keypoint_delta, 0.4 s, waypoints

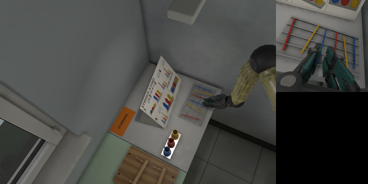R 282 1395 601, -57 77 30, 47 0 88, 15. Base. Camera 1467, -12 88 45, 99 13 0

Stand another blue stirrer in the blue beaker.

R488529506 B500500500
